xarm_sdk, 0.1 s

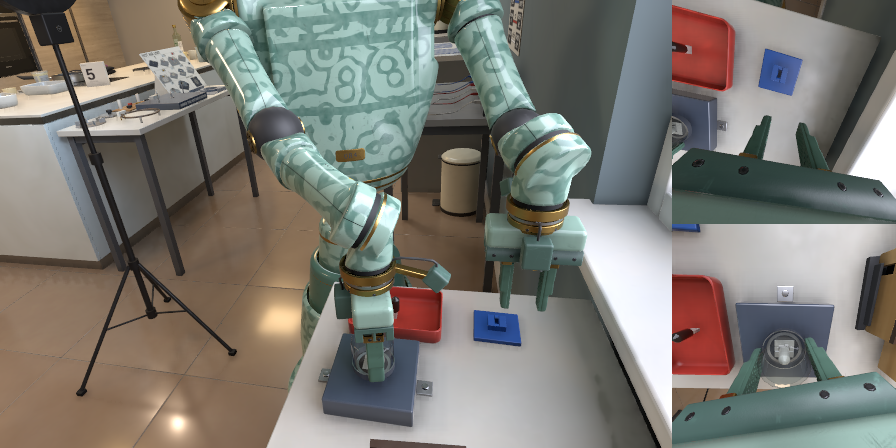R 538 -8 56, 0 1 -100, 100 -4 0, 58. L 516 204 108, -1 0 -100, 29 96 0, 36. Base. Camera 978 -44 490, -89 0 -46, 5 100 -9
right.set_servo_cartesian([538.3, -8.0, 56.2, 179.9, -0.5, 87.9])
right.set_gripper_position(445)
left.set_servo_cartesian([515.8, 203.6, 108.0, 180.0, -0.6, 163.3])
left.set_gripper_position(275)
base.move(0.0, 0.0, 0.0)

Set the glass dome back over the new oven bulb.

right.set_servo_cartesian([537.0, -9.2, 53.6, 180.4, -0.6, 57.3])
right.set_gripper_position(384)
left.set_servo_cartesian([516.1, 203.4, 108.1, 180.0, -0.6, 163.3])
base.move(0.0, -0.1, 0.0)
